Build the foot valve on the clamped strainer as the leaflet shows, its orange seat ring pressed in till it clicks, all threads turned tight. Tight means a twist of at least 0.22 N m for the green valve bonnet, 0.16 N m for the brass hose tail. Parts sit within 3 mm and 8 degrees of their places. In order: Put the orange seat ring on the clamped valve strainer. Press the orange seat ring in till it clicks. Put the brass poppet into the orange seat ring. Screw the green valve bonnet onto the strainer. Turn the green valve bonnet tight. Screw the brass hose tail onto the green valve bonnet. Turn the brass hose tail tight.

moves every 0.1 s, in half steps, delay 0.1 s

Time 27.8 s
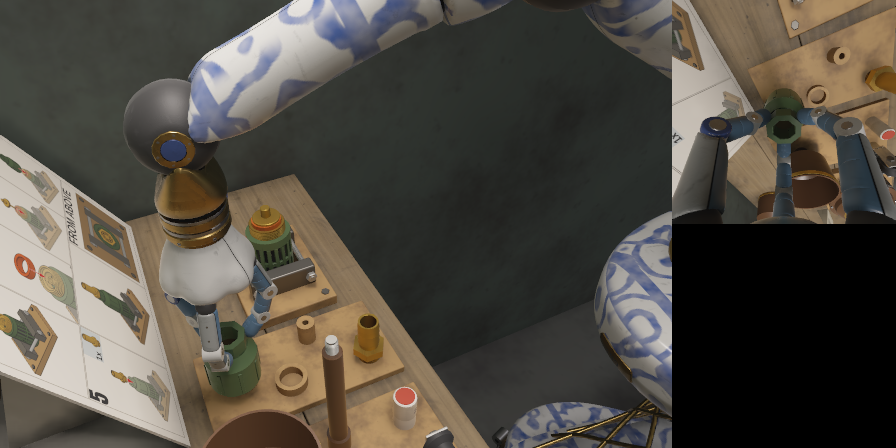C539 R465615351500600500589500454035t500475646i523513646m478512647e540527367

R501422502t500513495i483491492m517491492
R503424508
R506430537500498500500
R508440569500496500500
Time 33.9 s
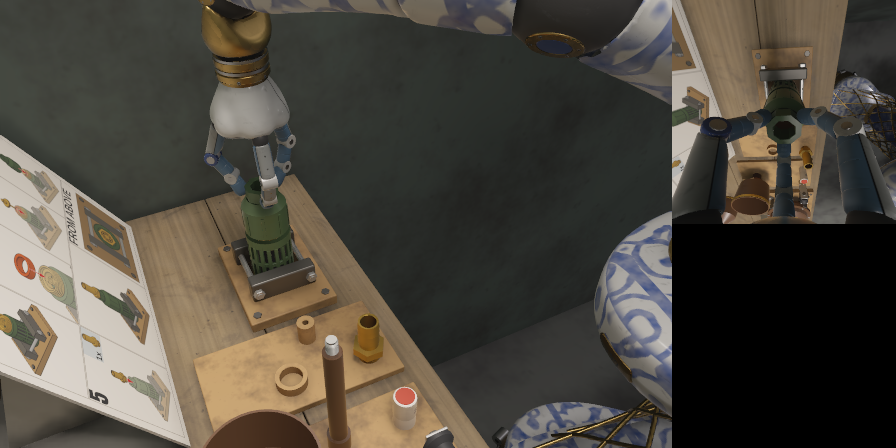C539 R470603401500600500598500478034t500475646i522513646m479512646e539531357

R502498499500540500500
R502500499500536500500e492514488
R504502502499536498500e482546473
R502500499500530500500e473576463
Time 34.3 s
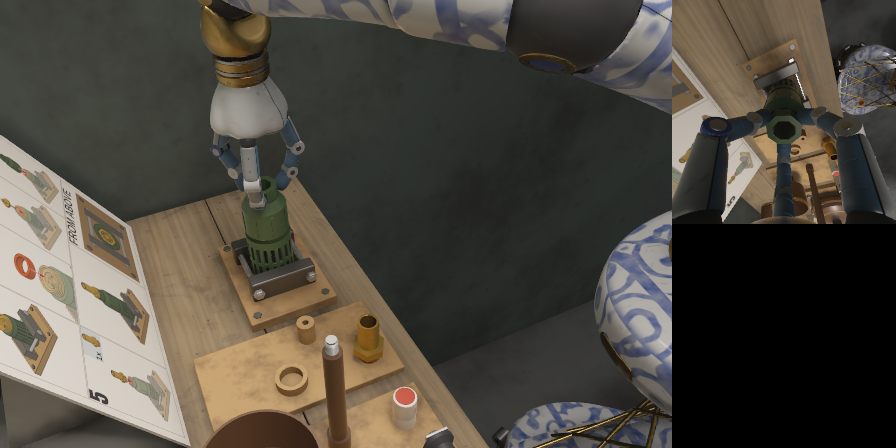C539 R470603401500600500586500449034t500475646i522513646m478512646e538534356

R498498497
R499498498500504500500
hold
hold
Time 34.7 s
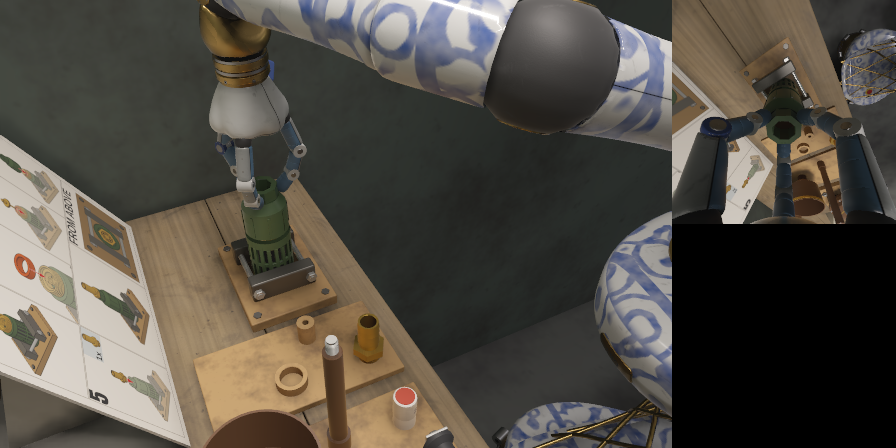C539 R470603401500600500580500440034t500475646i522513647m478512646e534543351

R501500497t500507497i489496496m511494495
Rt500501500i498499500m502499500e499506496
Rt500499500i501500500m499500500
Rt500499500i501501500m499501500
Rt500499500i501502500m498501500
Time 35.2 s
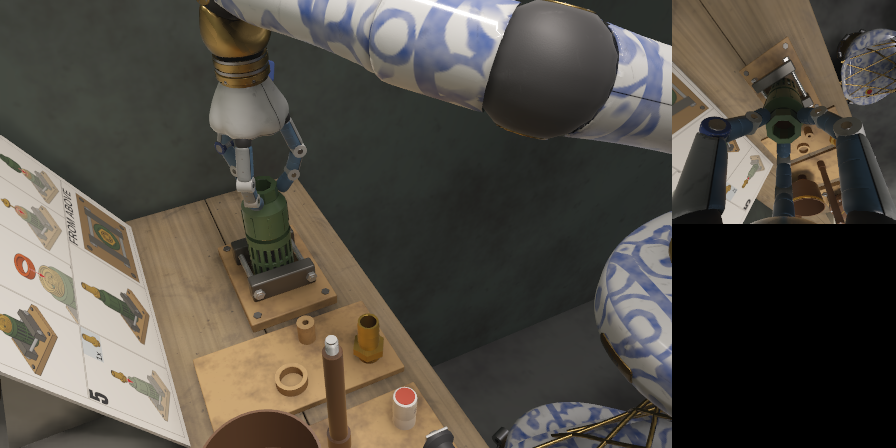C539 R470603400500600500580500440037t500473647i523513647m477512647e534544351

Rt500498500i501502500m498502500
Rt500494500i505504500m494504500
Rt500493500i506504499
Rt500496500i504503499
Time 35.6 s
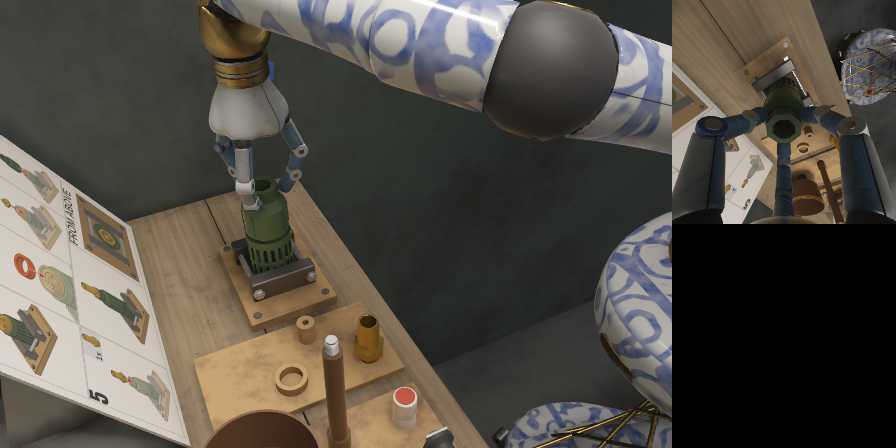C539 R470604400500600500580500440046t500469647i527516647m474515647e534544350

Ri501501500
R501498502500482500500
R499498503500440500500
R499498503500408500500e503488505
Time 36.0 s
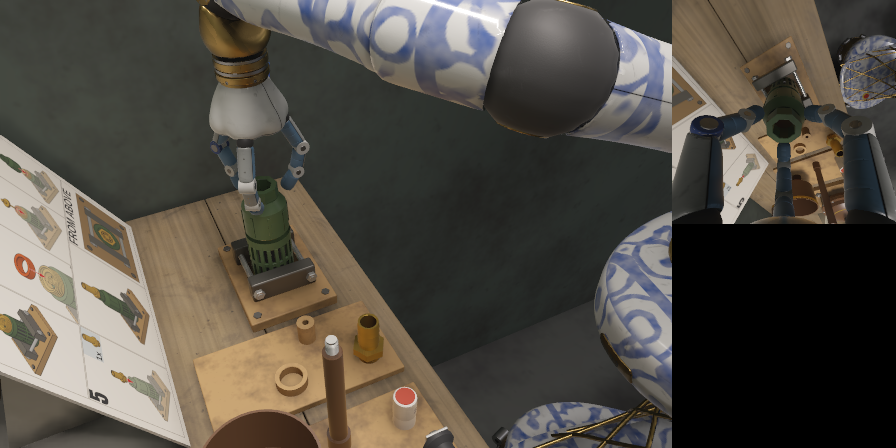C539 R470603400500600500587500450052t500466647i529517647m471517647e534544351

R500496500500396500500
R500498500500394500500
R500498500500394500500e506486506
R500498500500394500500
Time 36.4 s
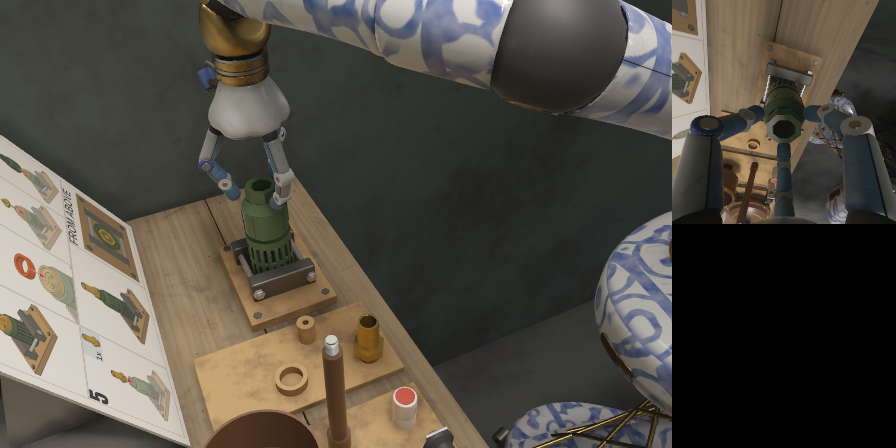C539 R470603401500600500596500527052t500466647i529517647m471517647e535540352

R502500499500394500500
R501500502500394500500e504484507
R500500500500396500500
R500500500500394500500
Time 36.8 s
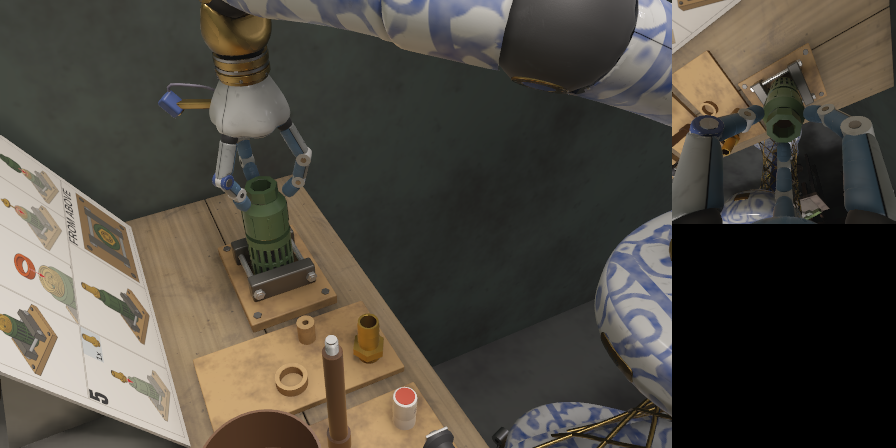C539 R470603401500600500546500589052t500466647i529517647m471517647e537537354

R500498500500394500500
R500498500500394500500e505488511
R500498500500394500500
R500500500500394500500
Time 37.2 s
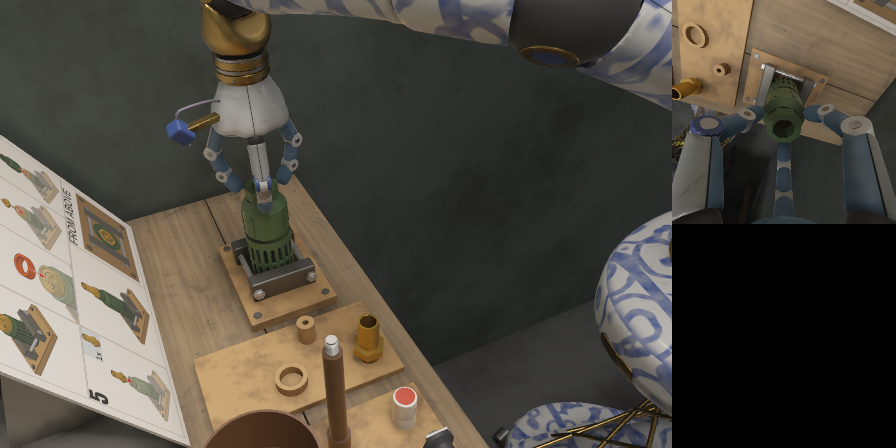C539 R470603400500600500466500594052t500466647i529517647m471517647e538533356

R501500502500396500500
R500500500502396499500e503488512
R500498500502394499500
R500498500499394498500
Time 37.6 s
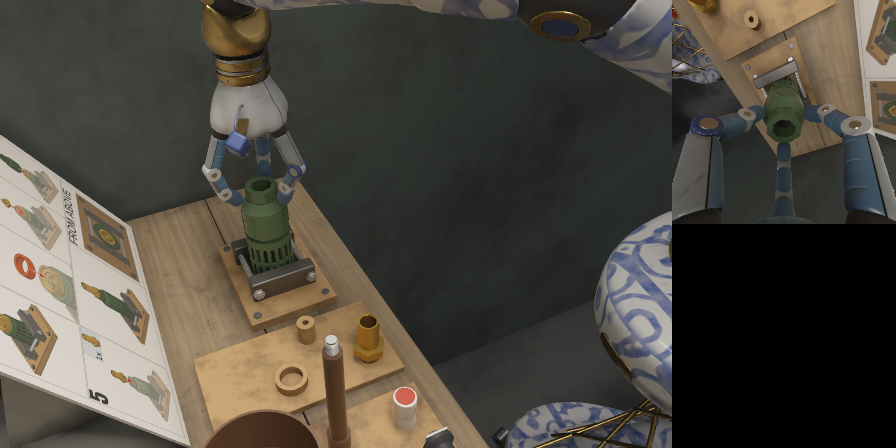C539 R470603400500600500408500539052t500466647i529517647m471517647e540529359

R501498502499396498500
R500500500500394500500e506488513
R500500500500394500500
R500500500500394500500
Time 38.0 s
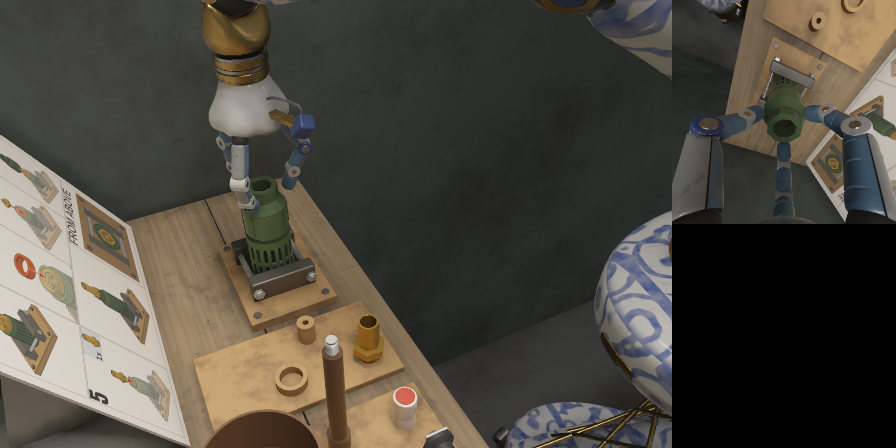C539 R470603400500600500408500460052t500466647i529517647m471517647e541526363

R500498500500396500500
R502500499500396500500e504492514
R500500500500394500500
R500500500502396499500
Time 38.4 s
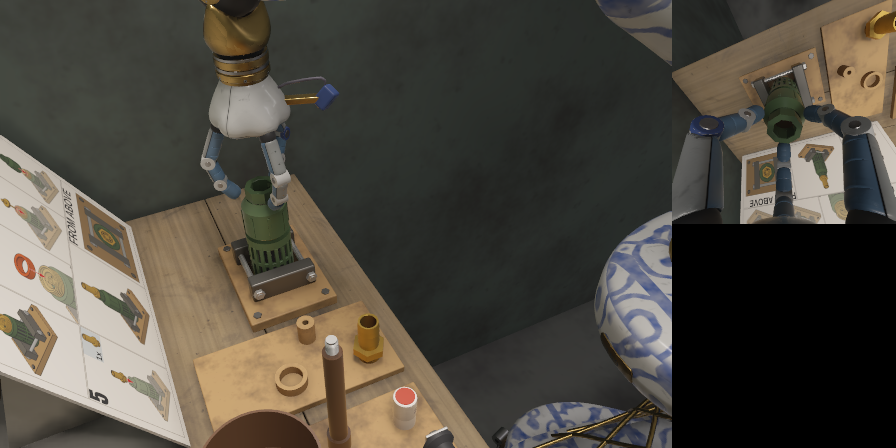C539 R470603401500600500467500406052t500466647i529517647m471517647e543523367

R500498500502396499500
R500498500500394500500
R500500500500394500500e505492518
R500500500500404500500
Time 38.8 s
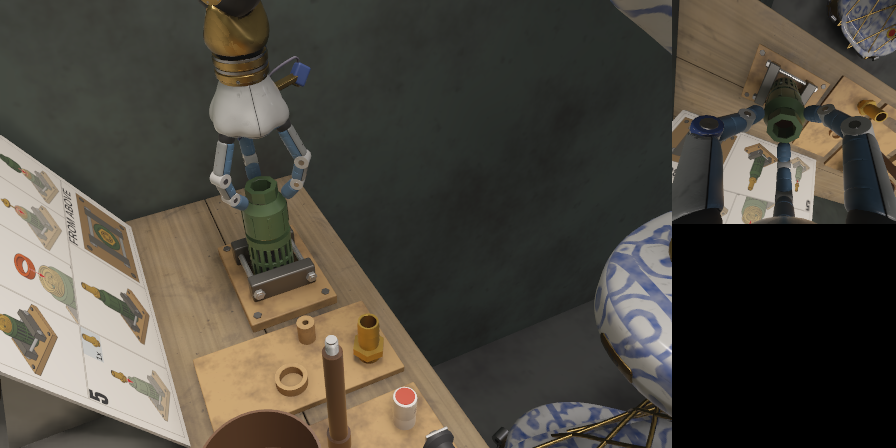C539 R470603401500600500546500411052t500466647i529517647m471517647e544521372

R500500500500424500500
R503500501500442500500
R503500501499448498500e506494527
R500500500499456498500e512492550
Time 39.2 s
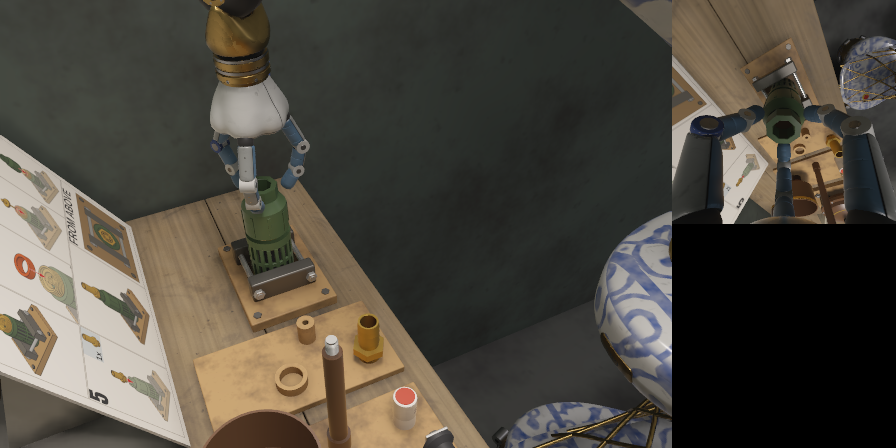C539 R470603400500600500586500450052t500466647i529517647m471517647e545520375

R498498501500476500500
hold
hold
Rt500504500i496497500m503498500
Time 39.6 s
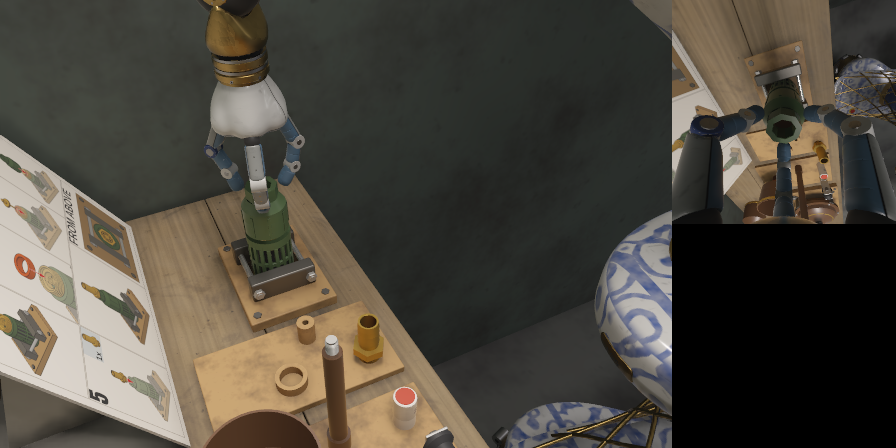C539 R470603400500600500593500464052t500466647i529517647m471517647e547519382

Rt500505500i495497500m504498500
Rt500505500i495497500m504498500
Rt500505500i495497500m504498500
Rt500505500i495497500m504498500
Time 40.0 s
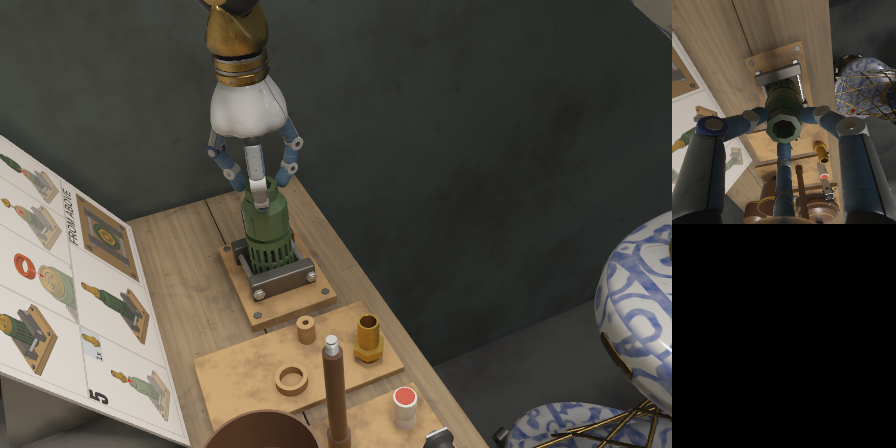C539 R470603400500600500593500464042t500471647i525514647m474515647e547519382

Rt500505500i495497500m504497500
Rt500500499i499499500m504497500
Rt500505498i494496497m505497498
Rt500510496i488493494m511494495
Rt500512496i485492493m513493494
R500500500500514500500t500510496i488493494m511494495
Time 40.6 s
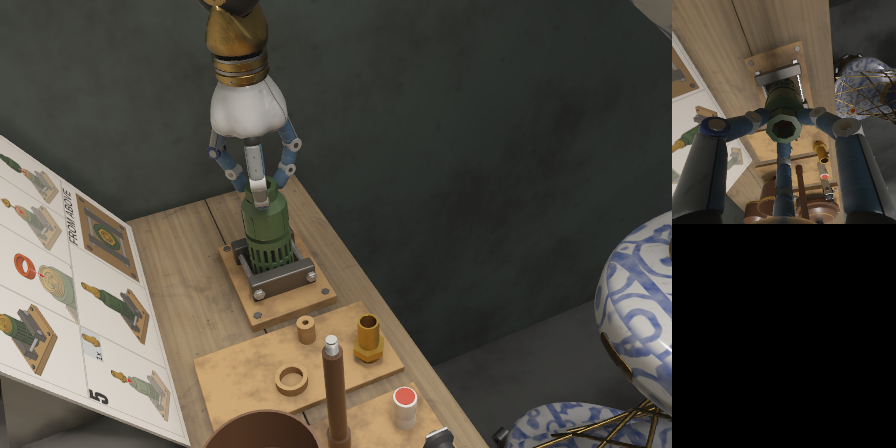C539 R470603400500600500593500463035t500474646i522512647m477513646e547519382

R500500500500554500500
R500500500501590502500t500509497
R500500500501606502500t500510497i486492494m511493495
R500500500500606500500t500511496i484491493m513492494
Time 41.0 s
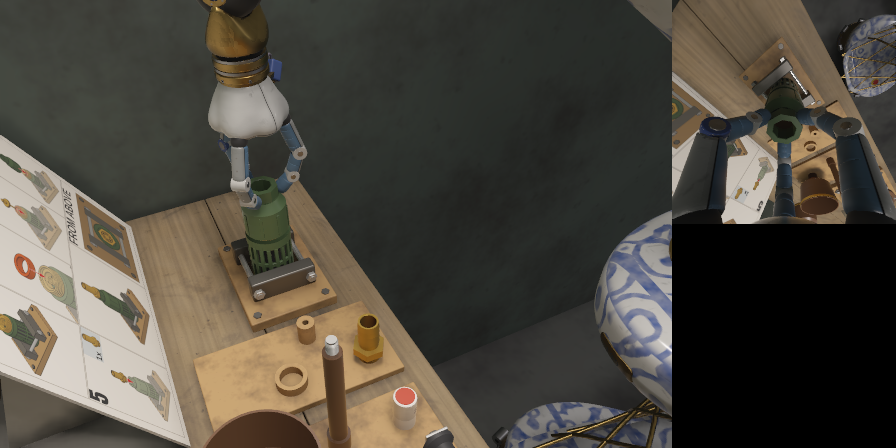C539 R470603400500600500565500424035t500474646i522512646m478513646e546519380

R501500502500606500500t500513495i482491492m514491493
R500500500500606500500m515491493
R500500500500606500500
R500500500500606500500i483490492
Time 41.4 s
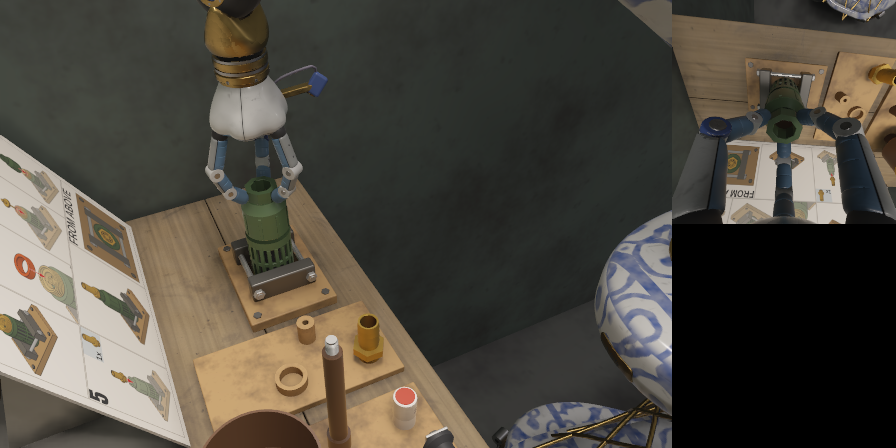C539 R470603400500600500489500401035t500475646i522512646m478513646e545520376

R500500500500606500500
R500500500501606502500e493508476
R500500500501606502500
R500500500500604500500
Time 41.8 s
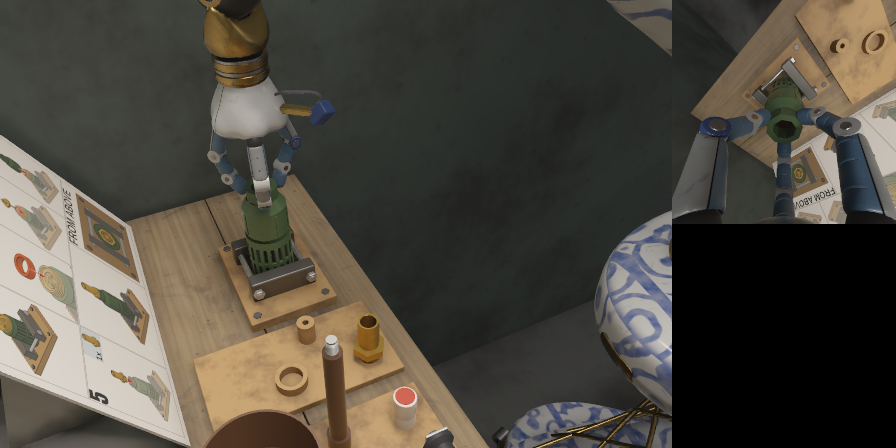C539 R470603400500600500420500440035t500474646i522512646m478513646e544522371

R500500500500606500500
R500500500501606502500
R500500500501606502500e493512476
R500500500498606501500
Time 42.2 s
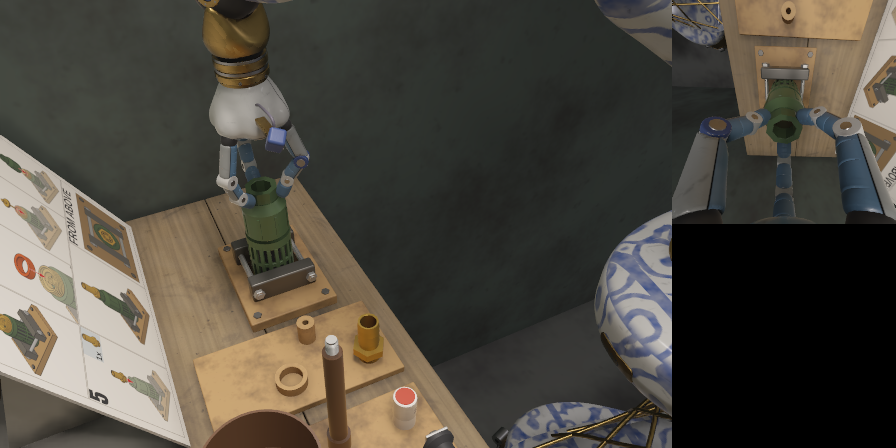C539 R470603400500600500402500517035t500474646i522512646m478513646e543524367

R500500500500606500500
R500500500500606500500
R500500500501606502500
R500500500501604502500e492516477
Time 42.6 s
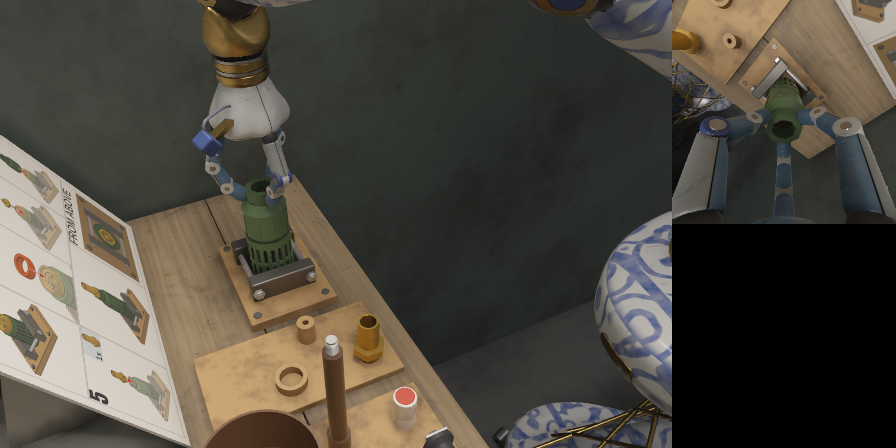C539 R470604400500600499445500584035t500474646i522512646m478513646e541526363

R500498500500606500500
R500500500500608500500
R500500500500606500500
R500500500500606500500
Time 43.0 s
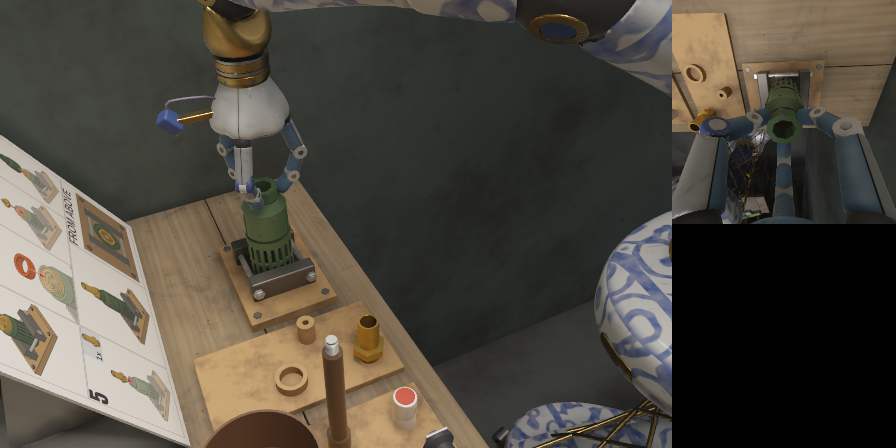C539 R470604400500600499524501597035t500474646i522512646m478513646e539530359

R500498500500606500500e492520481
R500500500500606500500
R500500500502604499500
R501500502502606499500
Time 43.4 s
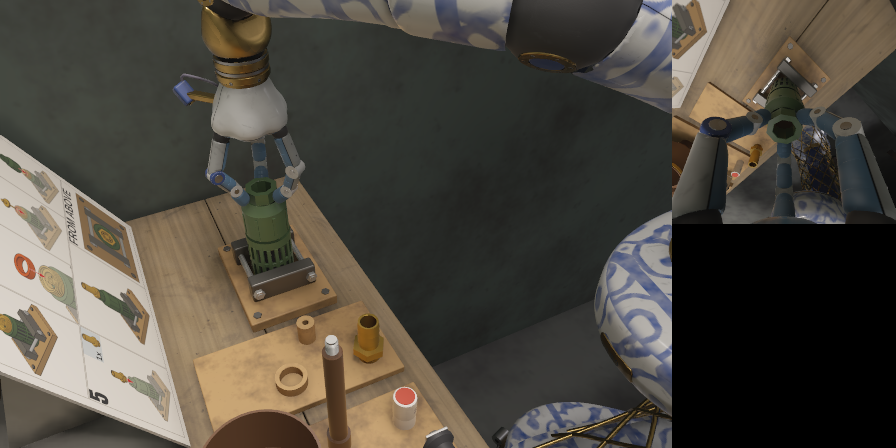C539 R470604400500600500587500549034t500475646i522512646m478513646e538534356

R500500500500608500500
R500500500500600500500e493520490
R500498500500584500500
R500498500500570500500
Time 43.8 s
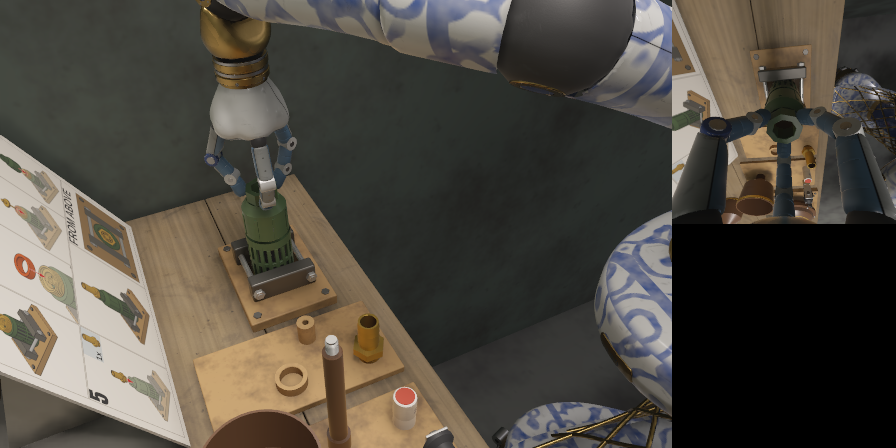C539 R470604400500600500596500474034t500475646i522512646m478513646e536537354

R501500502500562500500e487536484
R501500502500538500500e485546481
R500498500500514500500
R500498500500502500500
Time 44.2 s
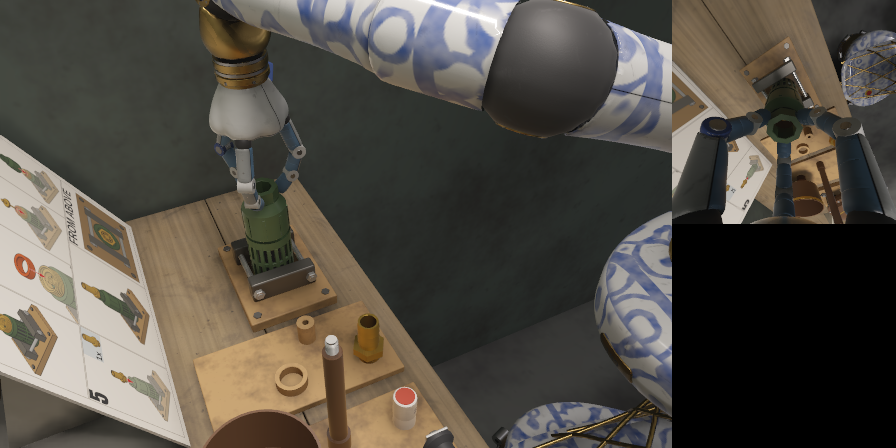C539 R470604401500600500580500441034t500475646i522512646m478513646e534544351

hold
Rt500510496i486493494m512493495
Rt500504499i494497498m505497498
Rt500499500i501500500m499500500
Rt500499500i501500500m499501500
Rt500498500i501501500m499501500
Rt500498500i501501500m498501500
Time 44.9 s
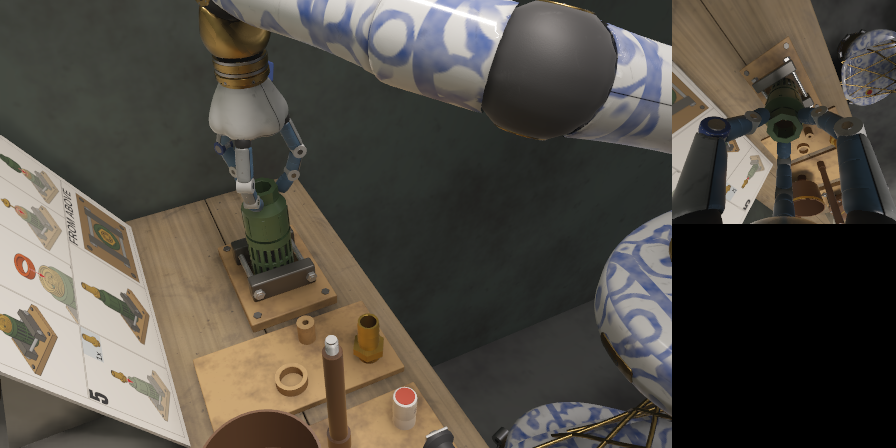C539 R470604401500600500580500441039t500472647i524514647m476514646e534544351

Rt500495500i505503500m496502500
Rt500495500i506503500m495503500
Rt500496500i505503500
hold
R500500500500496500500t500499500
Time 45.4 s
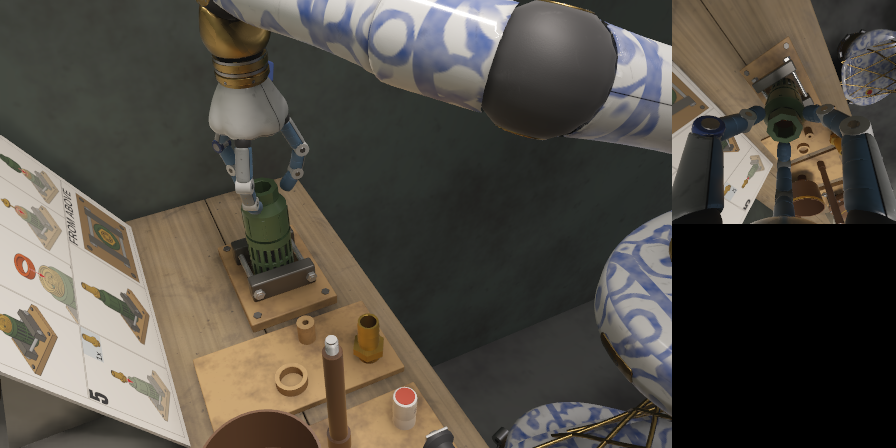C539 R470604401500600500580500441050t500467647i529517647m472516646e534544351

R501500502500460500500
R501500502500420500500
R502500499500402500500e504488502
R500500500500400500500
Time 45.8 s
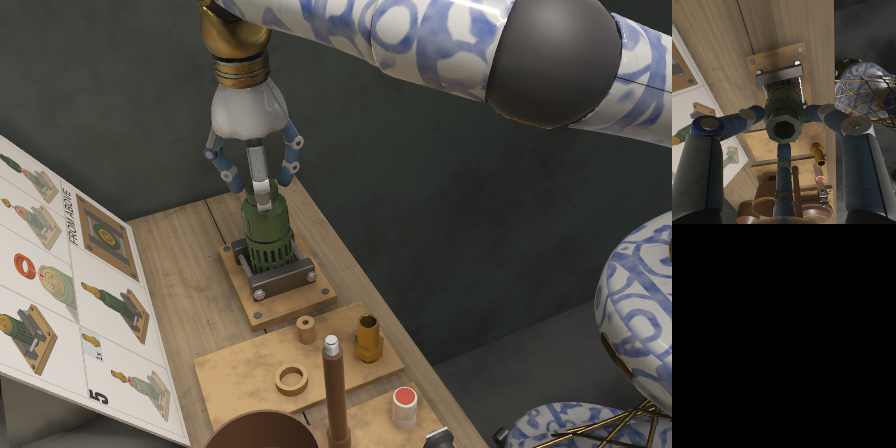C539 R470604401500600500597500477052t500466647i530517647m471517646e535542351

R500500500500398500500
R500498500500400500500
R500498500500400500500e504488507
R500500500500400500500
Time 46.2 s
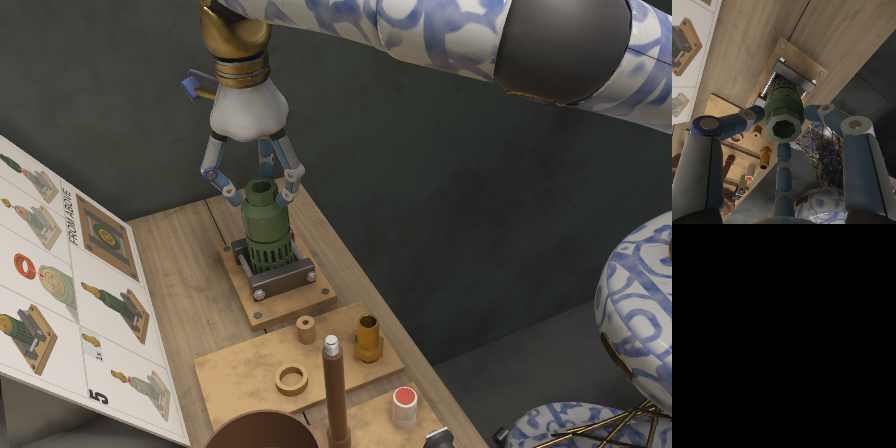C539 R470604401500600500585500552052t500466647i530517647m471517646e536539353

R500500500500398500500
R502498499500398500500
R500498500500398500500e504488507
R500500500500398500500
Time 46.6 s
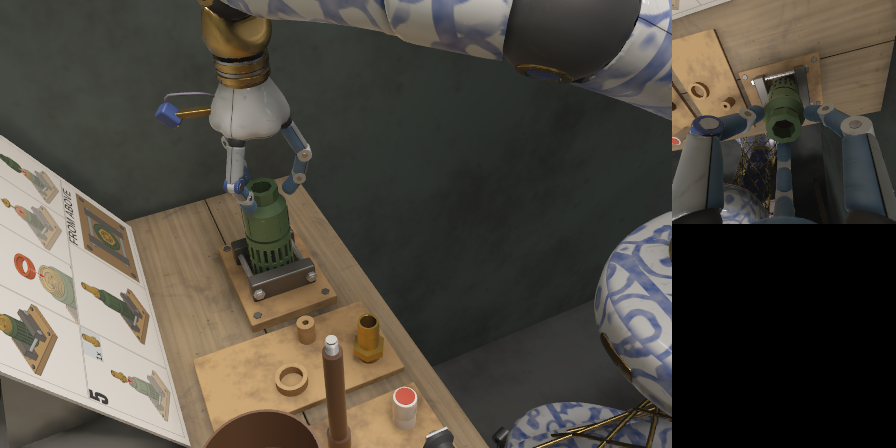C539 R470604400500600500523500597052t500466647i530517647m471517646e537535355

R500500500500398500500
R500500500500398500500
R500500500500400500500
R500498500500398500500e505488511
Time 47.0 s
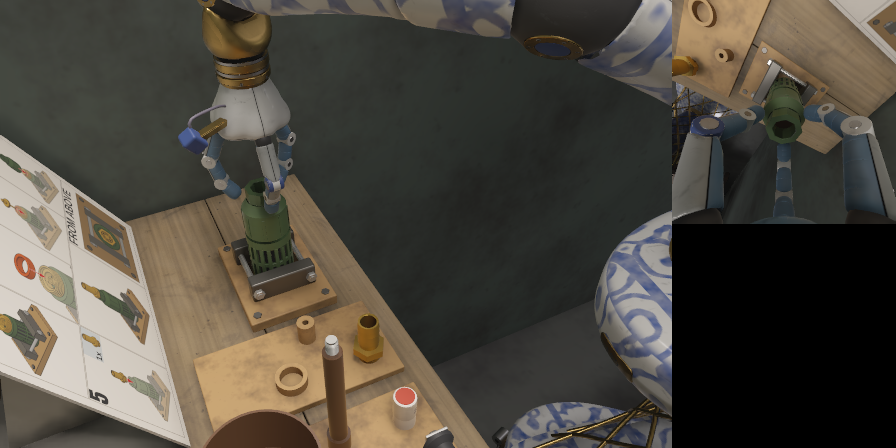C539 R470604400500600500447500585052t500466647i530517647m471517646e539532357

R500498500500398500500
R500500500502398499500
R500500500502398499500
R500498500500400500500e506488516
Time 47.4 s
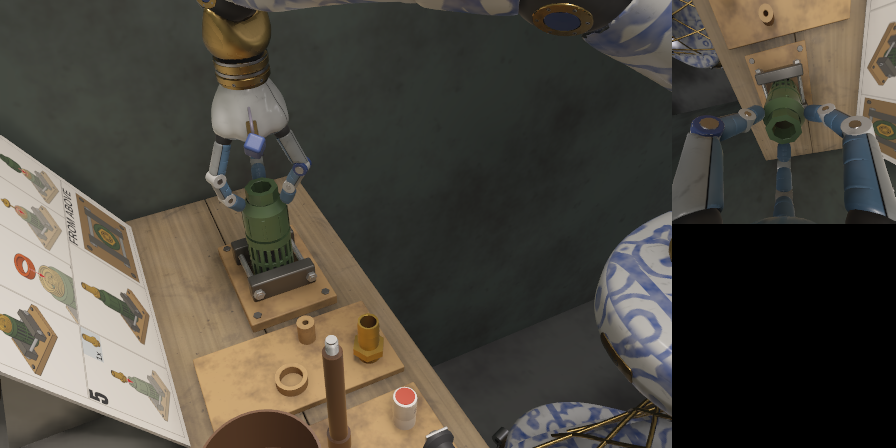C539 R470604400500600500402500522052t500466647i530517647m471517646e540529360

R500500500499400498500
R501500502499398498500
R501500502500400500500
R500498500500400500500e507490510
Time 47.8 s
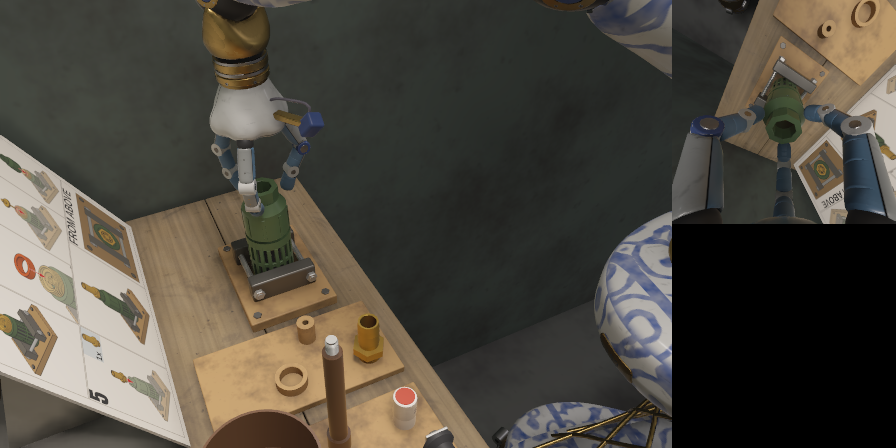C539 R470604401500600500415500447052t500466647i530517647m471517646e541526365

R502498499500398500500
R500500500500400500500
R500500500500398500500
R500500500502398499500
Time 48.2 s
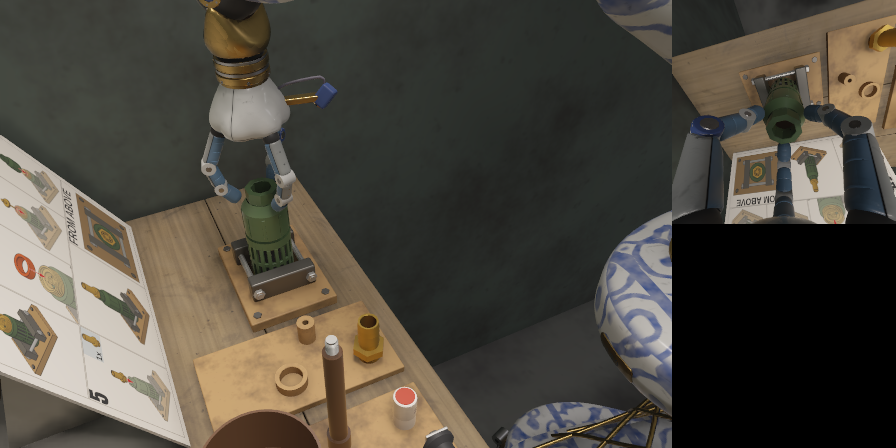C539 R470604400500600500477500403052t500466647i530517647m471517646e543523368

R500500500500398500500
R500498500500400500500e506492516
R501498502500398500500
R500500500500402500500
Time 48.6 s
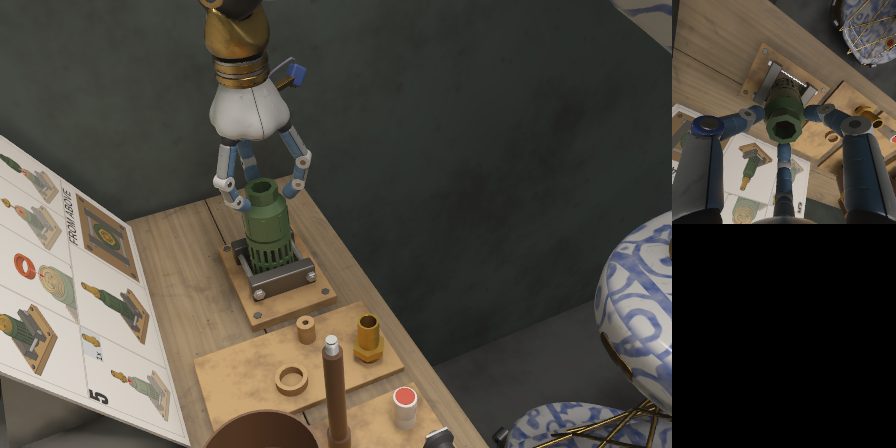C539 R470604400500600500553500415052t500466647i530517647m471517646e544521373

R500500500500438500500
hold
R500500500500498500500
Rt500502500i497498500m502499500
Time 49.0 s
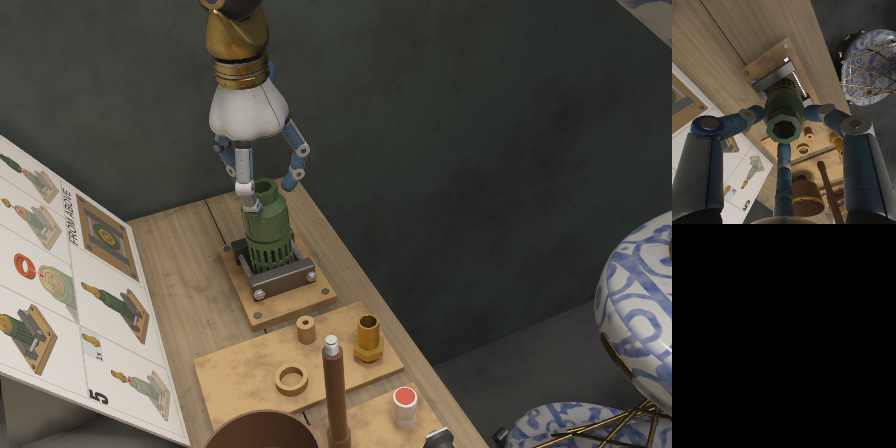C539 R470604400500600500580500441052t500466647i530517647m471517646e545520375

Rt500505500i495497500m504497500
Rt500505500
Rt500505500i495497500m504498500
Rt500505500i495497500m504498500
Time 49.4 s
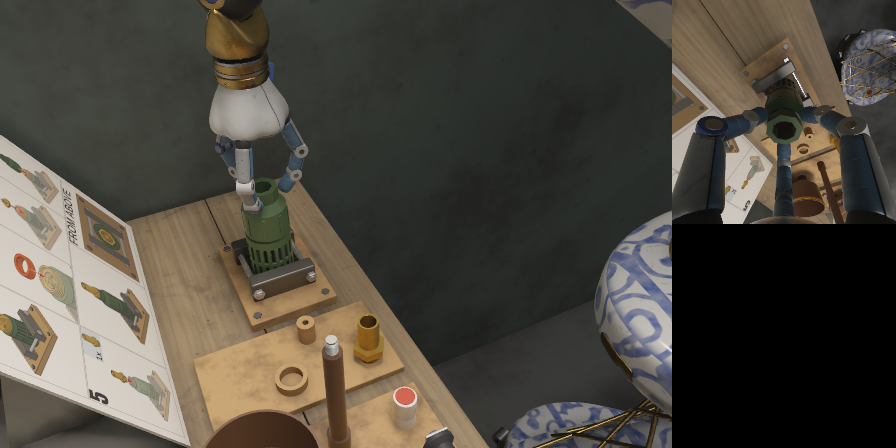C539 R470604401500600500580500440043t500471647i525515647m474515646e545520375

Rt500505500i495497500m504498500
Rt500501500i495497500m504498500
Rt500504499i495497498m504498499
Rt500510496i487493494m512493495
Rt500516493i480489489m519489490
R500500500500504500500t500517492i479488488m521488489
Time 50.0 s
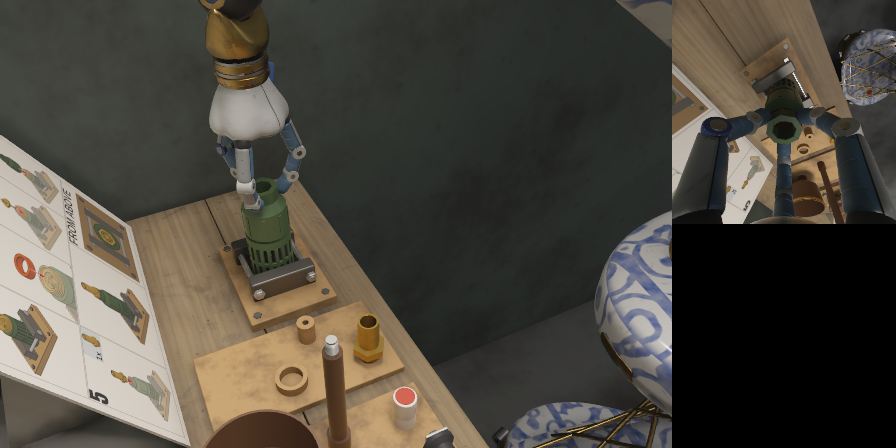C539 R470604401500600500580500440035t500474647i521512647m477513647e545520375

R502498499500538500500m520489490
R502498499500580500500t500516493e496506479
R500498500500598500500
R500498500500602500500
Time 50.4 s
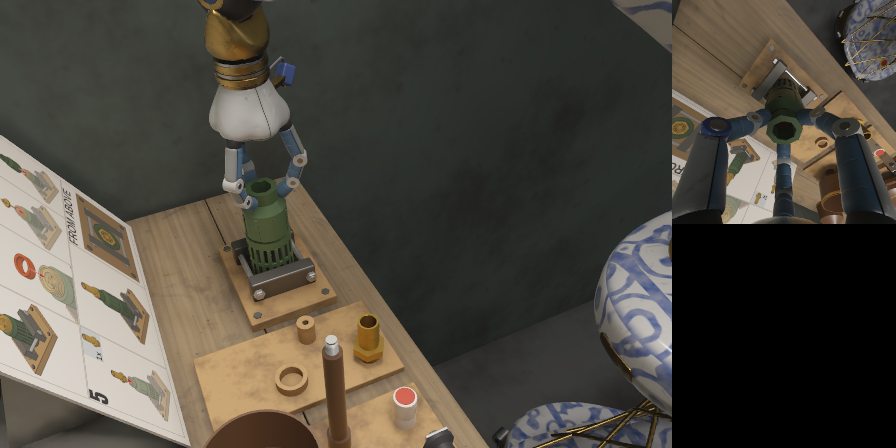C539 R470604401500600500550500413034t500475646i521512647m478512646e544521373

R500498500501600502500
R500498500501600502500e493508476
R500498500500600500500
R500498500500602500500
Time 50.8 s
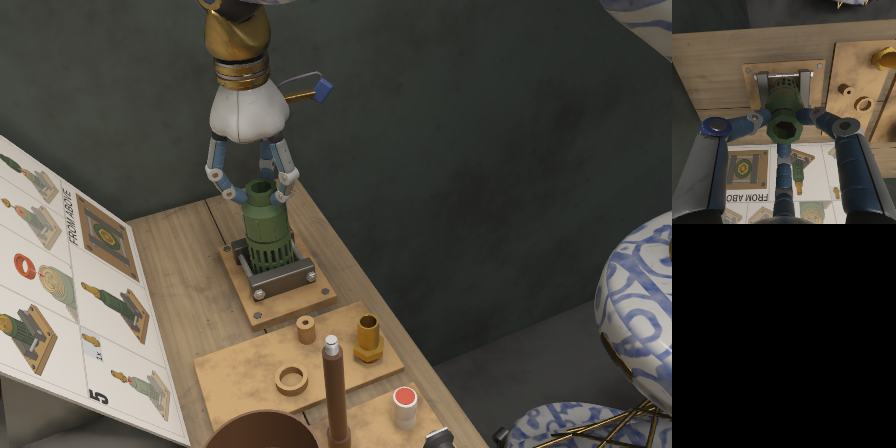C539 R470604401500600500475500403034t500475646i522512647m478513646e543523369

R500498500500600500500
R500498500500602500500
R500498500501602502500e493514478
R500498500501602502500
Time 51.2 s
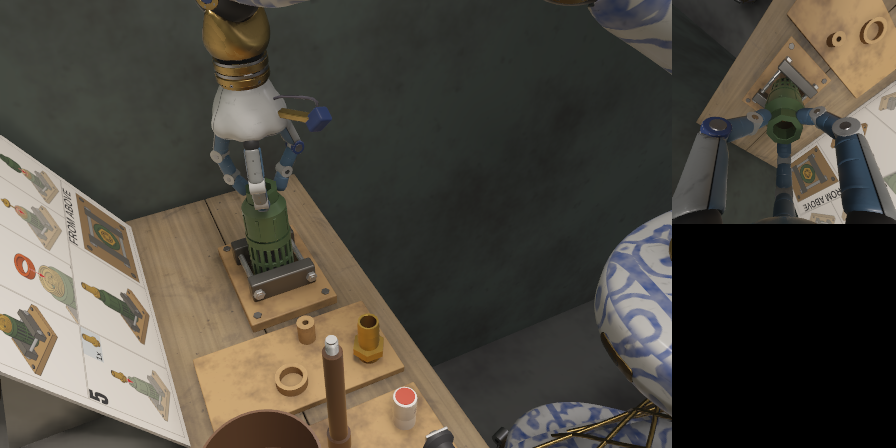C539 R470604401500600500414500449034t500475646i522512647m478513646e542525365

R500498500500602500500
R500498500500602500500
R500498500500600500500e492516481
R500498500501600502500
